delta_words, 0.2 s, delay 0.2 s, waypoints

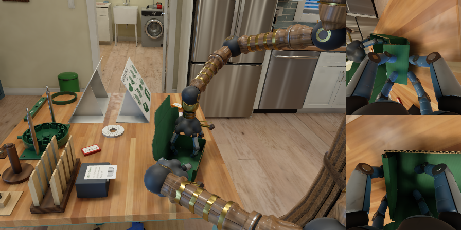R 101 726 1010, 0 100 1, -87 0 -50, 91, tips 0 -55 179, 55 -1 179, -1 56 179, -55 0 179. L 41 675 745, 20 64 74, 56 55 -62, 51, tips 0 35 178, 39 -1 179, 0 -37 179, -32 -2 176. Base. Camera 748, 2 48 88, 100 -5 0

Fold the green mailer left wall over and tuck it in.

R right 3 down 17 away 1 tipaway 2 tipright 1 close 15t500500500i511508503m502494500r503504500 L right 13 up 2 away 45 tipaway 2 cw 1 tipright 1 open 2t500502501i498501500m500500500r493492505 B500500500
